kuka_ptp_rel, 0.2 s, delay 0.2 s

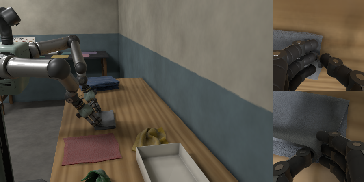R joints 97 37 -126 124 -39 -45 -123, 527 -118 38, 59 16 -79, 25 -97 -1, 2, tips 0 -10 146, 23 6 146, 0 10 148, -23 7 146. L joints 104 22 -126 112 -56 -21 86, 537 112 36, 38 1 -93, -1 100 0, 6, tips 0 12 145, 23 -10 146, 0 -12 147, -23 -10 146. Torso joints 705. Base. Camera 488 -1581 674, 19 94 -29, 98 -19 0

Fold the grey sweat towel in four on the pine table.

R: PTP_REL {A1 0.26, A2 -0.06, A3 0.23, A4 1.22, A5 -1.29, A6 -0.62, A7 1.51}
R: GRIP(8.2)
R: SET_thumb({thumb_x 0.0, thumb_y -2.0, thumb_z -0.6})
R: SET_index({index_x 0.0, index_y 1.9, index_z -0.2})
R: SET_middle({middle_x 0.0, middle_y 1.7, middle_z -0.5})
R: SET_ring({ring_x 0.0, ring_y 0.9, ring_z -0.1})
L: PTP_REL {A1 0.42, A2 0.24, A3 0.29, A4 1.41, A5 -0.72, A6 -0.28, A7 1.07}
L: GRIP(15.7)
L: SET_thumb({thumb_x 0.0, thumb_y 1.4, thumb_z 0.3})
L: SET_index({index_x 0.0, index_y -2.3, index_z 0.9})
L: SET_middle({middle_x 0.0, middle_y -2.2, middle_z 0.8})
L: SET_ring({ring_x 0.0, ring_y -2.1, ring_z 0.9})
